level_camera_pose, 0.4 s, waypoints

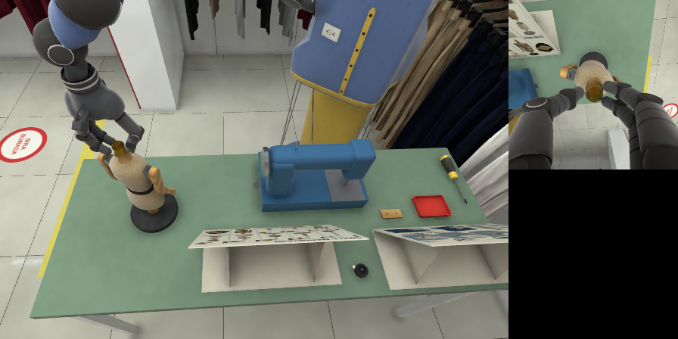R -313 545 444, 0 100 0, -100 0 8, 31, tips 0 -27 177, 15 26 178, -15 26 178. Base. Camera 904, 2 82 57, 100 -3 0
R422636361500600500400500508031t500500500i500500500m500500500 B500500500

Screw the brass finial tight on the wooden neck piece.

R422636361499600500400499508021t500505500i500495500m500495500
